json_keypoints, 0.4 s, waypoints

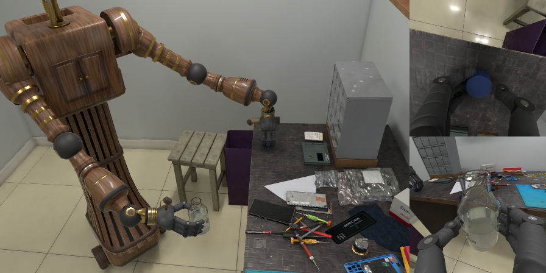R 708 106 82, 45 85 -26, 89 -46 0, 63, tips 0 -36 145, 23 43 146, 0 45 146, -23 45 146. L 501 656 25, 0 0 -100, -79 61 0, 41, tips 0 32 145, 23 -12 147, 0 -27 147, -23 -18 147. Camera 1425 -279 1014, -69 43 -59, 59 81 -9
{"right": {"points": [654.4, 3.5, 113.4, 671.1, 125.3, 81.7, 744.7, 86.9, 81.7], "thumb": [0.0, -35.7, 144.6], "index": [23.0, 42.8, 146.4], "middle": [0.0, 45.0, 146.3], "ring": [-23.0, 44.6, 146.5]}, "left": {"points": [501.4, 655.8, 144.9, 477.1, 674.3, 24.9, 524.9, 637.0, 24.8], "thumb": [0.0, 31.5, 145.0], "index": [23.0, -12.2, 146.6], "middle": [0.0, -26.8, 146.7], "ring": [-23.0, -17.8, 146.7]}}

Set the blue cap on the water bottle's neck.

{"right": {"points": [654.3, 1.6, 113.0, 676.7, 120.4, 81.9, 738.0, 88.9, 81.9], "thumb": [0.0, -7.0, 135.8], "index": [23.0, 26.4, 144.4], "middle": [0.0, 28.6, 144.6], "ring": [-23.0, 27.1, 144.6]}, "left": {"points": [501.2, 653.3, 154.8, 483.1, 667.7, 34.8, 519.2, 639.6, 34.8], "thumb": [0.0, 11.0, 139.1], "index": [23.0, -1.3, 142.7], "middle": [0.0, -14.9, 143.8], "ring": [-23.0, -5.9, 142.8]}}
